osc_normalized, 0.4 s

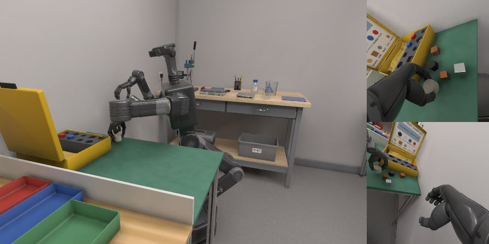R 393 -286 982, 18 21 -96, 83 50 26, 48, tips 15 15 124, 21 78 125, 4 79 125, -13 79 121, -27 81 109. L 404 85 830, 0 0 -100, -97 -22 0, 34, tips 15 -22 125, 24 -71 125, 7 -71 125, -10 -41 57, -21 -41 52. Base. Camera 258 1408 1307, -17 -94 -29, -98 18 2

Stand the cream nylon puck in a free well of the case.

[0.000, 0.000, 0.000, 0.000, 0.000, 0.000, -0.01, 0.000, 0.000, 0.000, 0.000, 0.000, 0.000, 0.000, 0.000, 0.000, 0.000, 0.000, 0.000, 0.000, 0.000, 0.000, 0.097, 0.003, 0.204, 0.003, 0.001, -0.034, 0.59, 0.000, 0.000, 0.000, 0.000, 0.000, 0.000, 0.000, 0.000, 0.000, 0.003, -0.012, -0.004, 0.000, 0.000, 0.000, 0.000, 0.000, 0.000]
